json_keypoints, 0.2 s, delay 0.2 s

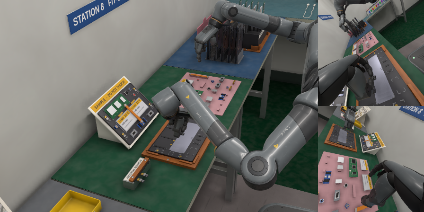R 546 -308 146, 0 0 -100, 68 74 0, 39, tips 17 8 124, 27 84 125, 6 44 75, -13 40 67. L 519 175 60, 0 -1 -100, -4 100 -1, 0, tips 17 -35 108, 25 -56 109, 6 -45 64, -14 -43 56. Base. Camera 184 1219 869, 31 -79 -53, -94 -34 -5
{"right": {"points": [545.4, -307.6, 265.9, 525.7, -329.7, 145.8, 565.9, -285.9, 145.9], "thumb": [17.2, 8.0, 123.5], "index": [26.9, 83.9, 125.3], "middle": [5.6, 44.0, 75.1], "ring": [-13.1, 40.2, 67.2]}, "left": {"points": [519.1, 175.8, 180.4, 519.0, 184.8, 60.3, 519.9, 164.9, 60.4], "thumb": [16.8, -34.6, 108.3], "index": [24.7, -55.9, 109.5], "middle": [5.6, -44.9, 63.6], "ring": [-13.6, -43.1, 56.4]}, "base": [0.0, 0.0, 0.000]}

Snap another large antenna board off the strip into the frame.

{"right": {"points": [545.3, -307.8, 265.9, 525.7, -329.9, 145.8, 565.8, -286.0, 145.9], "thumb": [17.0, 7.6, 123.1], "index": [26.9, 84.6, 125.3], "middle": [5.6, 44.0, 75.5], "ring": [-13.1, 40.3, 67.2]}, "left": {"points": [486.1, 67.9, 177.0, 486.0, 77.2, 57.0, 487.0, 57.0, 57.1], "thumb": [18.8, -42.1, 104.4], "index": [24.2, -48.5, 105.1], "ring": [-13.5, -43.2, 56.4]}}
